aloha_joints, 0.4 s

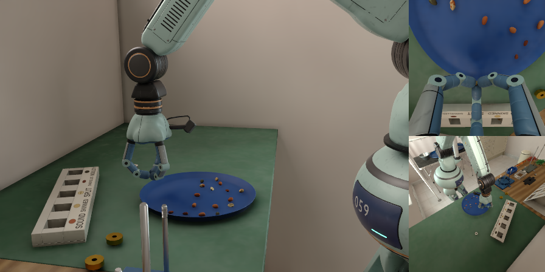R joints 22 40 95 5 38 -85, 478 -204 51, 0 0 -100, 52 86 0, 5, tips 0 -11 132, 9 5 132, -9 4 132. Torso joints 281. Base. Camera 523 631 363, -19 -95 -25, -98 20 0
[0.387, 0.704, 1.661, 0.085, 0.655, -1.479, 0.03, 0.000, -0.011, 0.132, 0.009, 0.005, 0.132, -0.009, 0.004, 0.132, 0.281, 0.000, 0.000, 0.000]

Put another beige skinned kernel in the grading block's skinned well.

[0.289, 0.847, 1.334, 0.063, 0.822, -1.365, 0.00, 0.000, -0.009, 0.130, 0.005, 0.003, 0.129, -0.005, 0.002, 0.130, 0.281, 0.000, 0.000, 0.000]
